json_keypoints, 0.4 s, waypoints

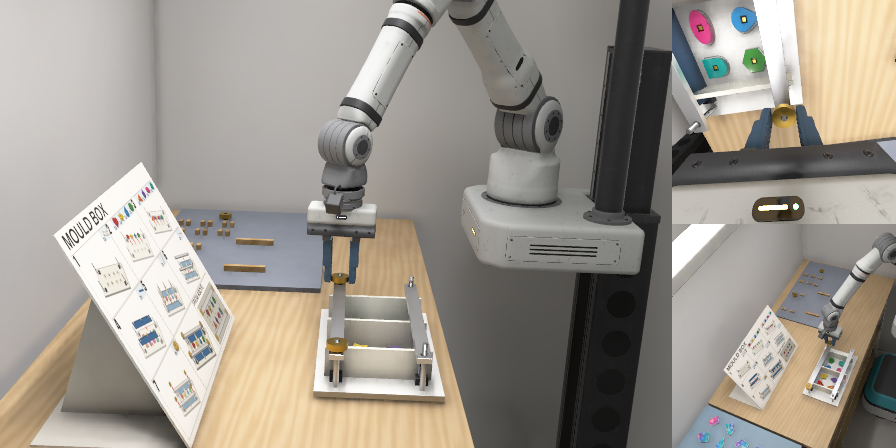R 432 382 81, 0 0 -100, 100 -7 0, 30. Base. Camera 431 1721 537, 1 -96 -27, -100 -2 4
{"arm": {"points": [432.3, 382.3, 200.6, 407.4, 383.3, 80.7, 456.9, 380.1, 80.6]}, "base": [0.0, 0.0, 0.000]}

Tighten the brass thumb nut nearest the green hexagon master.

{"arm": {"points": [431.9, 381.1, 200.4, 402.2, 383.7, 80.4, 460.9, 377.9, 80.3]}, "base": [0.2, 0.0, 0.000]}
